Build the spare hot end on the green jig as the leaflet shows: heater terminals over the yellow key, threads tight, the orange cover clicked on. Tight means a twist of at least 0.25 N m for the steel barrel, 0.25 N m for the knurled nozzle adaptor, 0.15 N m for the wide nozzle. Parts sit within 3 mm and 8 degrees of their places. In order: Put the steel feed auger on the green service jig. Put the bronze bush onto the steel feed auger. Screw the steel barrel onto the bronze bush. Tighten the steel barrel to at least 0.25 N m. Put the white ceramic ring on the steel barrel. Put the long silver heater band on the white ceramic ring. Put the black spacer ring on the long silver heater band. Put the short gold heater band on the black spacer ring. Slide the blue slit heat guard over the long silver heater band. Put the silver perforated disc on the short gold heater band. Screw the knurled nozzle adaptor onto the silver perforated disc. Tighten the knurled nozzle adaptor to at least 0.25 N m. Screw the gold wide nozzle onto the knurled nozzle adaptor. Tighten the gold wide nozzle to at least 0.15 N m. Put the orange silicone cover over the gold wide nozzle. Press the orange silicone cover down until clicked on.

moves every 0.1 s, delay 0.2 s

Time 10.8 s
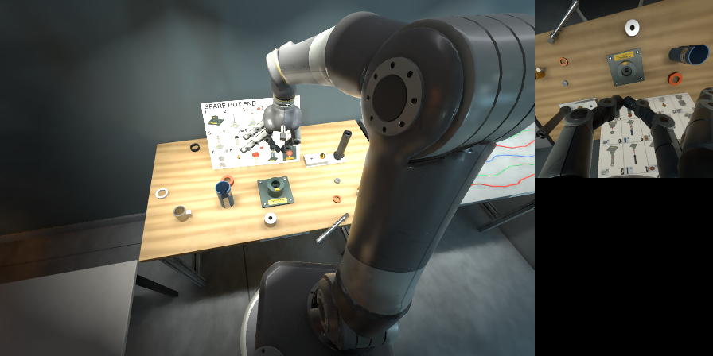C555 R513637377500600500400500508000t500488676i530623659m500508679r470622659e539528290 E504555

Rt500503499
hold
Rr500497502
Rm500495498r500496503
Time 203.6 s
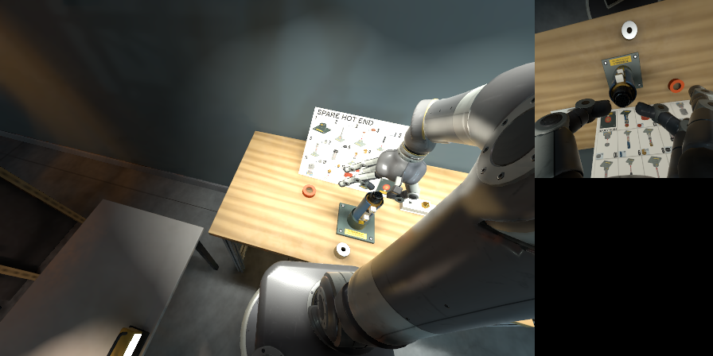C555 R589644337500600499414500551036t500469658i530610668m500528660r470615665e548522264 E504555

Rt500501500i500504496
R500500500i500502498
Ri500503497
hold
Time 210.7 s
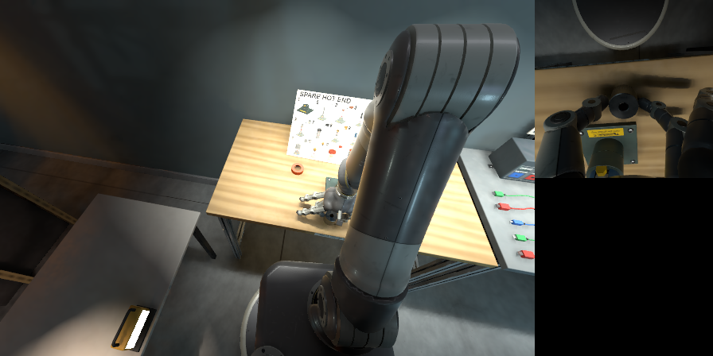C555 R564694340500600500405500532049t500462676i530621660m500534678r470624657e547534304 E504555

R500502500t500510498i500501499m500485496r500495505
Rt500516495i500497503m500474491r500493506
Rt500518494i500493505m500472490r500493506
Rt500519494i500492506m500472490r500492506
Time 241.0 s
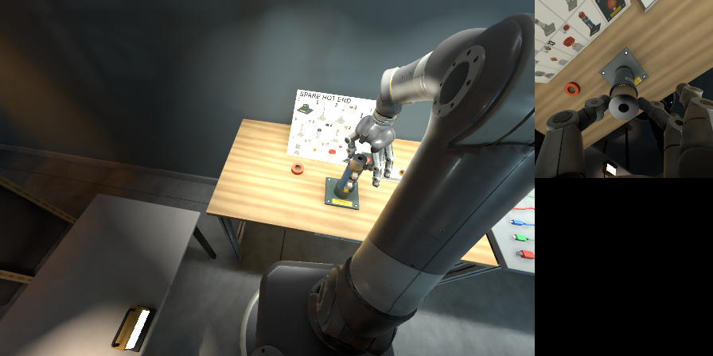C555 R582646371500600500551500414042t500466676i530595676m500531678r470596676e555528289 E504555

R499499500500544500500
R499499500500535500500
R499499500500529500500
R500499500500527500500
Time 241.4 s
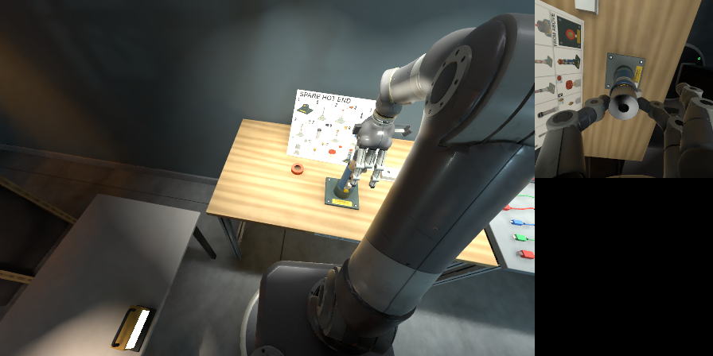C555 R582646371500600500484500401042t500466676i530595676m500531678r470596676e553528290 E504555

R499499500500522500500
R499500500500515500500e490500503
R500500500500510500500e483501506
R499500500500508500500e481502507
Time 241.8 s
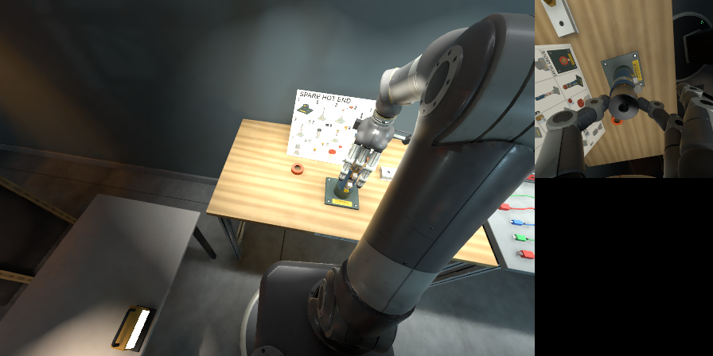C555 R582646371500600500449500414042t500466676i530595676m500531678r470596676e552528290 E504555

R499500500500508500500e480502508
R500500499499509500500e480503509
R499500500499509500500e479504509
R499500500500511500500e474506511
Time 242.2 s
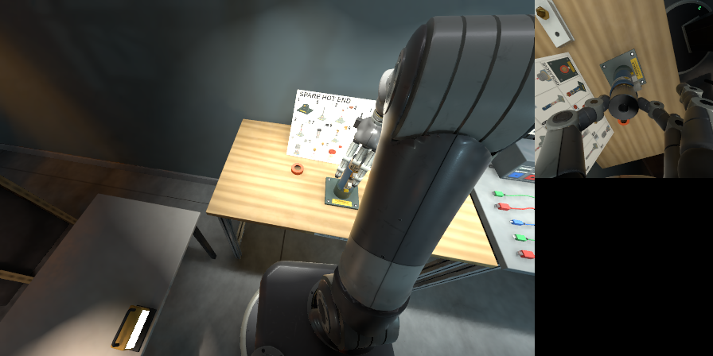C555 R582646371500600500438500422042t500466676i530595676m500531678r470596676e544529293 E504555

R499500499500514500500e470508513
R499500499500515500500e469511515
R500500499500517500500e465515518
R499500499499521500500e457523525
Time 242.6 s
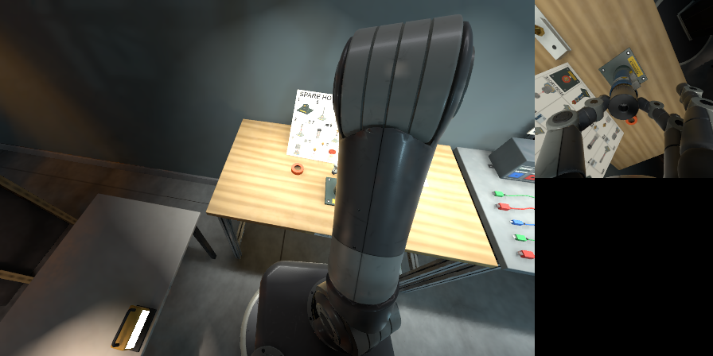C555 R582646371500600500425500434042t500466676i530595676m500531678r470596676e533531298 E504555

R499500500499523500500e455529527
R499500501501495500500e511494493
hold
hold
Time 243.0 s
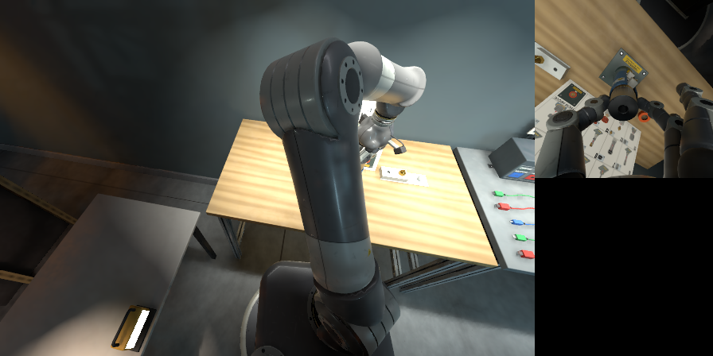C555 R583646370500600500411500455042t500466676i530595676m500531677r470596676e516540307 E504555

hold
hold
R500500500500500500500
hold
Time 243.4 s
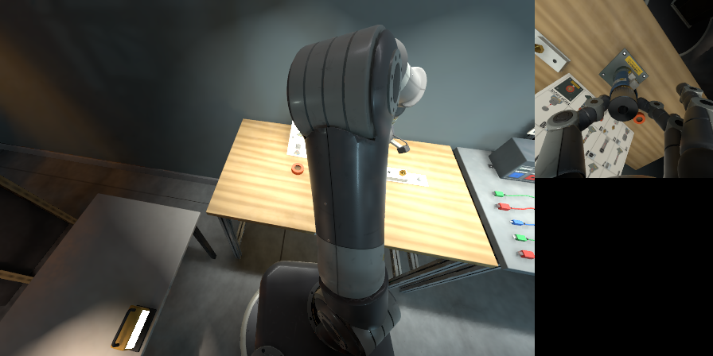C555 R583645370500600501416500446041t500466676i530595676m500530677r470596676e523535303 E504555

hold
hold
R500500500500500500500
hold
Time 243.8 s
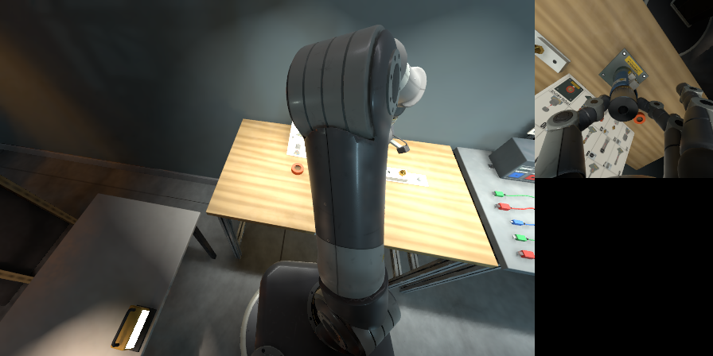C555 R583645370500600501416500446041t500466676i530595676m500530677r470596676e522536303 E504555

hold
hold
R499500502t500517495m500476493r500499500e496502503
R498500503500499500500t500508498m500489497e493505505
R497500504500500500500t500499500m500499500r500501500e493505505
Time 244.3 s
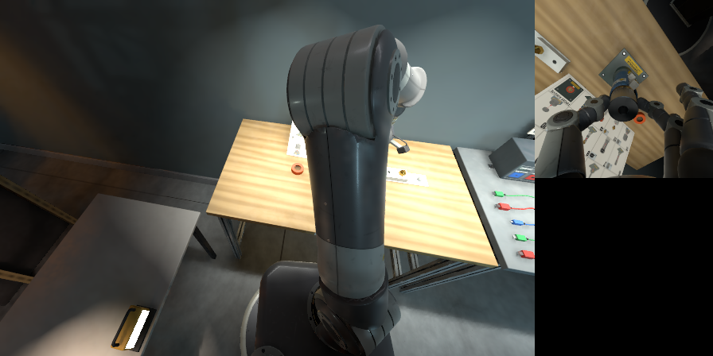C555 R583645370500600501416500446041t500466676i530595676m500530677r470596676e522536303 E504555

R497500504500497500500t500498500m500501500r500501500e495504504
R498501503500477500500t500497500m500502500
R499501502500457500500t500497500m500503500
R501500500500451500500t500496500i500511494m500505500r500511494
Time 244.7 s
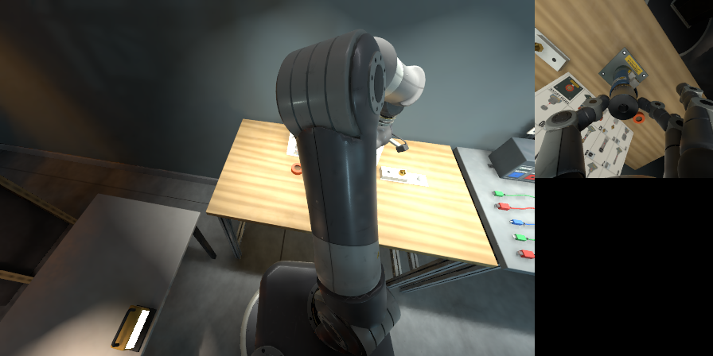C555 R582645371500600500420500441047t500463676i530595676m500533678r470596676e520537305 E504555

R500499500500451500500t500497500i500517491r500516491
R499500501500451500500i500517490r500516490
R500500501501454500500i500516489r500514490
R501500500501473500500i500513490r500513490
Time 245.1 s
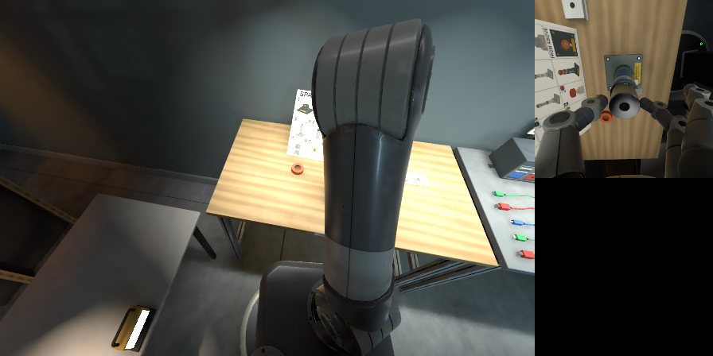C555 R582646371500600499483499402054t500460676i530608670m500537678r470608670e528533301 E504555

R500500499500492500500i500510492r500510492
Ri500506495r500506495
hold
Rt500505500m500496500
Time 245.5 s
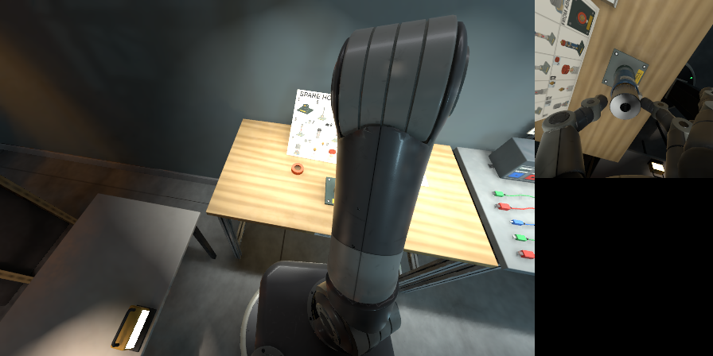C555 R582646371500600500517500401055t500460676i530622659m500538678r470622659e533532299 E504555

R500499500500501500500m500495500r500501499
R500500500500502500500t500505500
R500500500500503500500t500505500m500501500
R500500500500503500500t500505500m500501500
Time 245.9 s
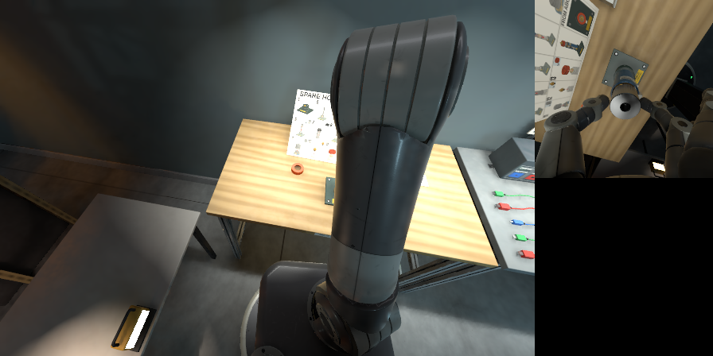C555 R582646371500600500516500401049t500463676i530624657m500536678r470624657e532532299 E504555

R500500501500503500500t500506500
R500500500500503500500t500504499m500493499
R500500500500505500500t500511496i500495505m500480495r500494505
R500500500500508500500t500518494i500493506m500469490r500493506
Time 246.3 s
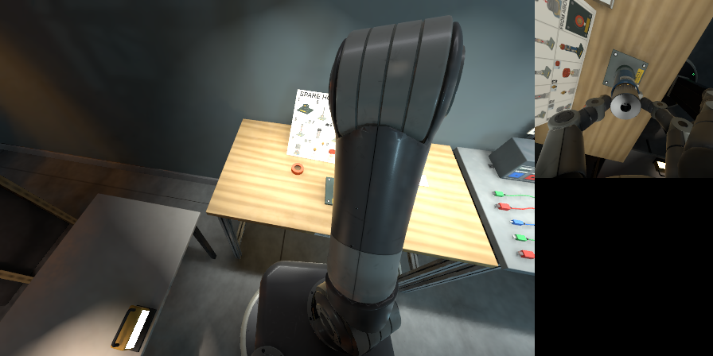C555 R582646371500600500511500401046t500468676i530624657m500537678r470625657e532532299 E504555

R500500500500509500500t500520493i500493506m500467489r500492506
R501499500500509500500t500521493i500492506m500467489r500492506
R502499500500509500500i500492506r500492506
R502499500500509500500i500492506r500492505
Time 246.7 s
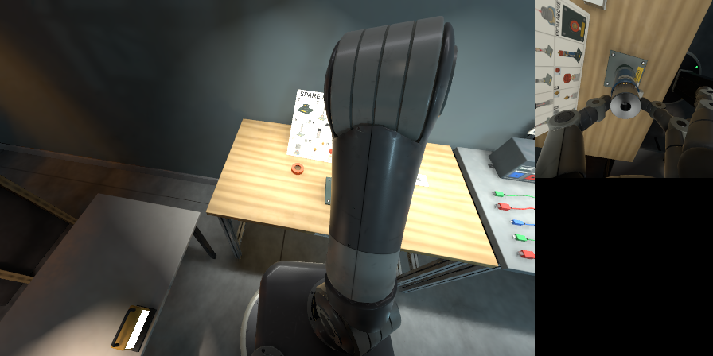C555 R581646371500600500500500400042t500469676i530617663m500534678r470617663e531532299 E504555

R500500500500500500500i500492505r500492505
Ri500493504r500492505
Rr500492505
Ri500494503r500492504
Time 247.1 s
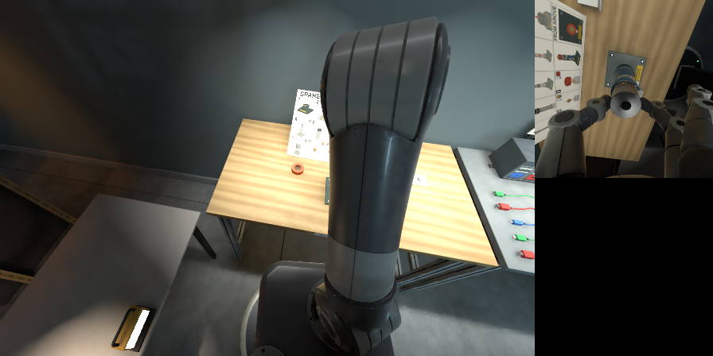C555 R581646371500600499495499400041t500469675i530609670m500533678r470608669e530532300 E504555

Ri500494503r500494503
Rt500520494i500495503m500470492r500495502
Rt500513497i500499500m500479494r500501500
Rt500493505i500509495m500498503r500510495
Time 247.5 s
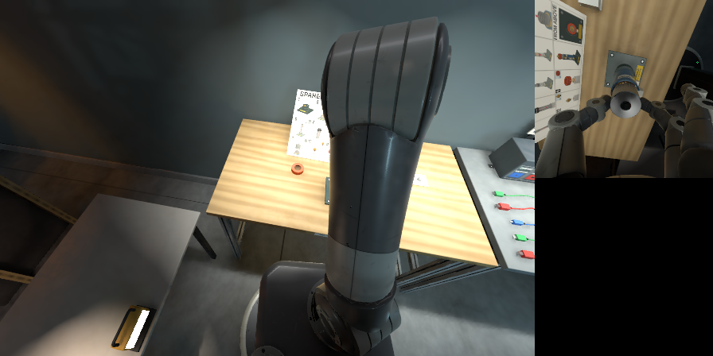C555 R581646371500600499496499400041t500469675i530600674m500533678r470598675e530532300 E504555

Rt500464507i500516490m500524505r500519489
Rt500446502i500522485m500548503r500521485
Rt500448495m500546498r500517487
Ri500510492m500528495
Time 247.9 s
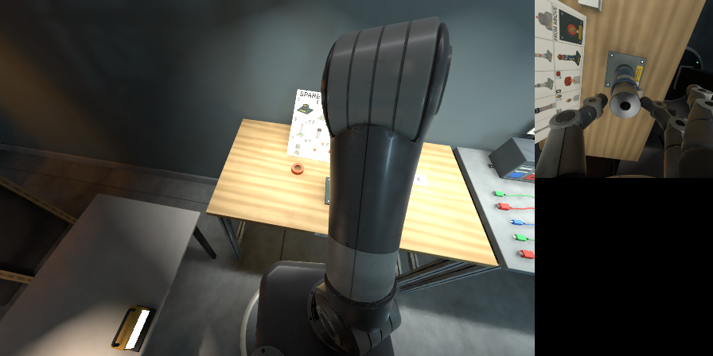C555 R581646372500600500495500400073t500450682i530611668m500546683r470611668e530532300 E504555

Rt500485495m500516495
Rt500496498i500502498
Rt500499499m500501499
R502494500500496500500t500508499m500489500
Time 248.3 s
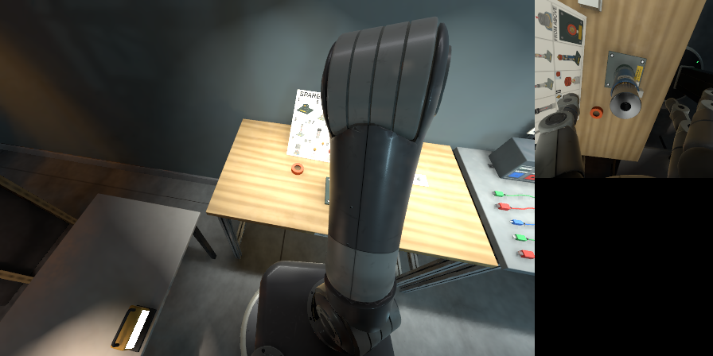C555 R581646371500600500495500400153t500410677i530624657m500587679r470624657e530532300 E504555

R505485501500490500500t500510499m500488500
R517486505500482500500t500511499m500490499
R530493509500474500500t500508499m500490499
R538502512500469500500t500507500m500489500
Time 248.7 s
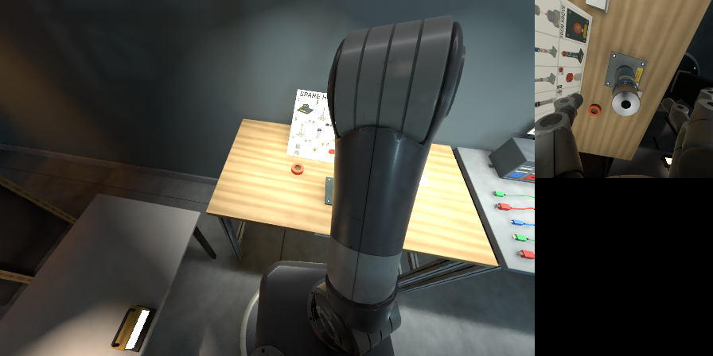C555 R583642372500600500506500400136t500418676i530622659m500577679r470624657e532532299 E504555

R540508512500468500500t500506500m500488500
R539512511500468500500t500507500m500487500
R538515511501468500500t500508500m500488500
R537517511501468500500t500508500m500488500
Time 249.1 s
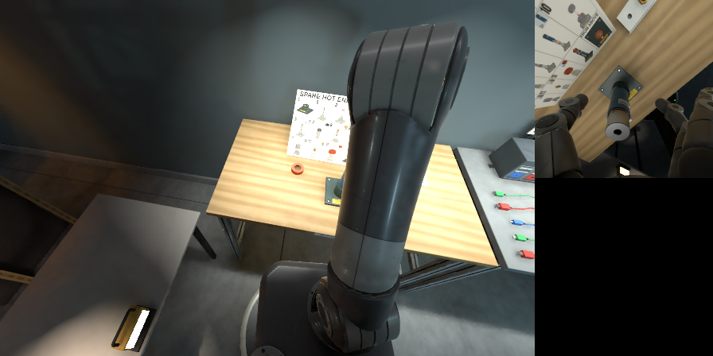C555 R600643377500600499552499415114t500427676i530622659m500564678r470624657e540535307 E504555

R537518510501468500500t500509499m500488498
R536519510501468500500t500509499m500488493
R536520510501468500500t500510500m500488488
R535522511501468499500t500510500m500487485
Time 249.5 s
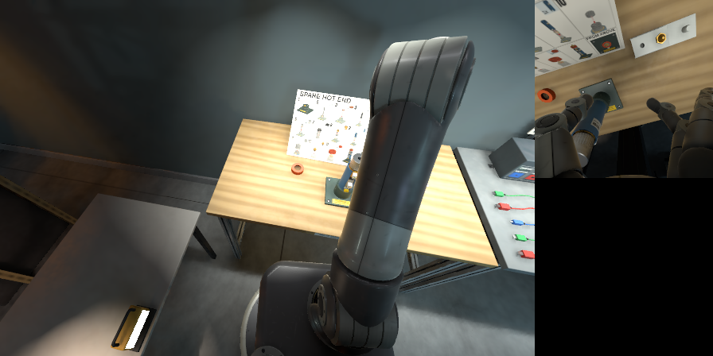C555 R614650381500600499584500445092t500435676i530622659m500550677r470624657e552542316 E504555

R534523511501468499500t500510500m500489489
R533523510501468500500t500510498m500490494
R533524510501468500500t500512491m500498499
R533527510501468500500t500512487m500497500
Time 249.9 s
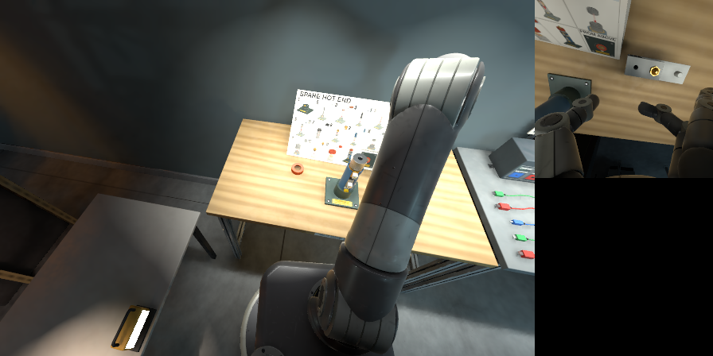C555 R632661387500600499600500499061t500447676i530622659m500532661r470624657e566551323 E504555

R531528509501468499500t500512485
R528530508502468499500t500511490
R524531508502469500500t500508495
R517528505501475499500t500500502m500498499
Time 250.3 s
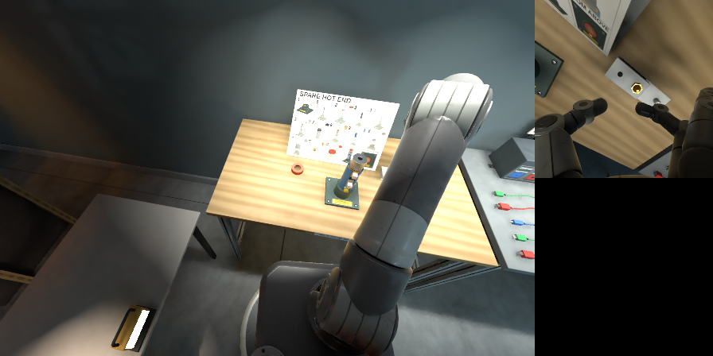C555 R646673391500600499588501548041t500464661i530622659m500528660r470624657e580563327 E504555

R508521503501482499500i500500499m500492497r500497503
R502511502501490499500t500497500i500503497m500499500r500500499
Rt500506497i500503497m500499500
R500501500500500500500t500512495i500502498m500493497r500498501
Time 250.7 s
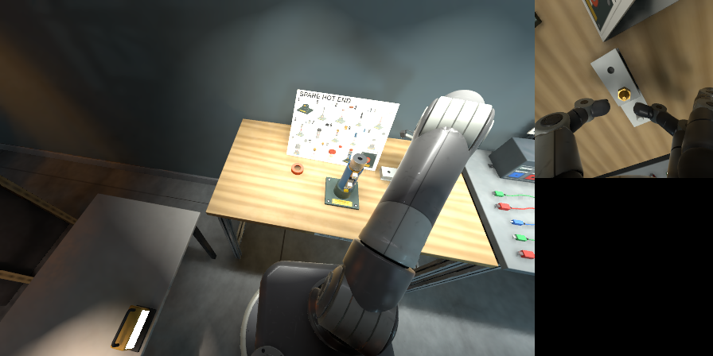C555 R652684393500600500566500575034t500466660i530620661m500523659r470624658e590572329 E504555

Rt500501499i500504496m500503501r500504497
Rt500500501r500505496
Rt500498501i500505496r500508493
Rr500504496
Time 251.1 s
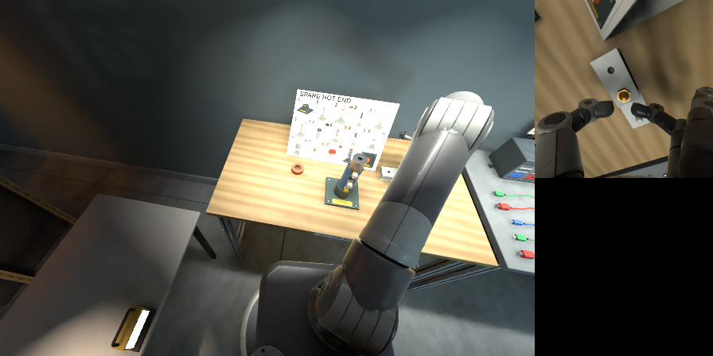C555 R653684393500600500565500576025t500473657i530619662m500521658r470618662e590573329 E504555

Ri500505496
Ri500504496
Ri500502498
hold
